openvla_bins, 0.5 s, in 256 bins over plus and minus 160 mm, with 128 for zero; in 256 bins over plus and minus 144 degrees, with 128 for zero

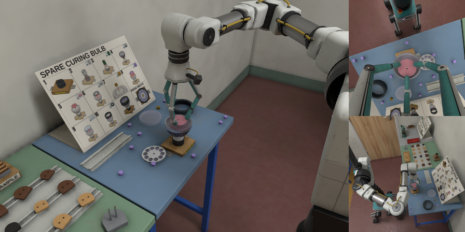R 14 5 905, 1 82 57, -99 10 -14, 42, tips 0 -27 199, 24 14 199, -24 14 199. Base. Camera 644, 0 -82 -57

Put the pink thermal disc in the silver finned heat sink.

128 129 129 128 128 128 40 128 128 128 128 128 128 128 128 128 128 128 128
